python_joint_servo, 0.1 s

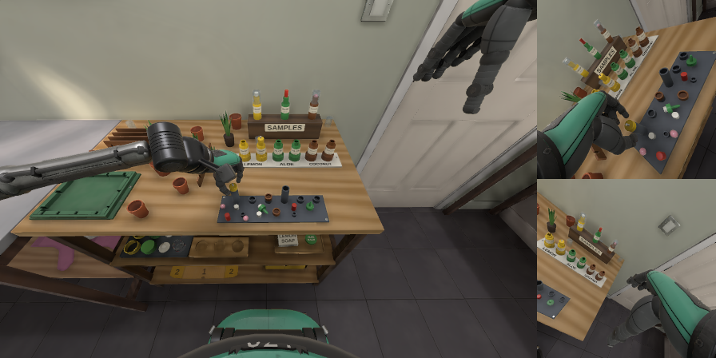R joints 89 70 -41 121 -98 103 -136, 425 -275 349, 0 -1 -100, 100 0 0, 96, tips 15 -12 123, 21 106 124, 4 106 125, -13 107 122, -28 104 102. L joints 81 59 -84 127 55 -61 45, 445 98 84, -1 0 -100, -87 49 0, 20, tips 15 -23 124, 15 -72 125, 6 -44 74, -10 -40 66, -21 -39 59. Torso joints 253. Base. Head 0 42. Camera 133 0 463, 66 0 -75, 0 -100 0
right.servo_j([1.561, 1.230, -0.713, 2.118, -1.717, 1.798, -2.380])
right.gripper.move(0.096)
right.move_thumb(0.015, -0.012, 0.123)
right.move_index(0.021, 0.106, 0.124)
right.move_middle(0.004, 0.106, 0.125)
right.move_ring(-0.013, 0.107, 0.122)
right.move_little(-0.028, 0.104, 0.102)
left.servo_j([1.419, 1.031, -1.462, 2.224, 0.955, -1.068, 0.789])
left.gripper.move(0.020)
left.move_thumb(0.015, -0.023, 0.124)
left.move_index(0.015, -0.072, 0.125)
left.move_middle(0.006, -0.044, 0.074)
left.move_ring(-0.010, -0.040, 0.066)
left.move_little(-0.021, -0.039, 0.059)
torso.move(0.253)
base.move(0.000, 0.000, 0.000)
head.move(0.000, 0.733)

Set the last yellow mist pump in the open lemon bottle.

left.servo_j([1.411, 1.030, -1.465, 2.222, 0.944, -1.062, 0.791])
left.move_index(0.015, -0.071, 0.125)
